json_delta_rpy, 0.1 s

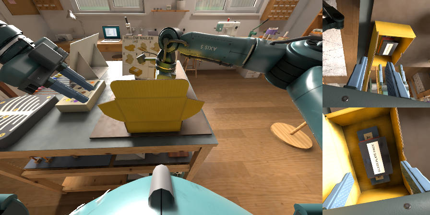R 480 15 141, -1 21 -98, 100 3 -1, 86. L 356 206 245, 21 -49 -85, 98 5 21, 33. Base. Head 0 42. Camera 113 0 409, 74 0 -67, 0 -100 0

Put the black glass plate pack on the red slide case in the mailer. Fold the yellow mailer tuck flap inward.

{"right": {"position": {"x": 2.0, "y": -10.4, "z": 10.3}, "rotation": {"roll": 1.9, "pitch": 4.3, "yaw": -5.5}}}
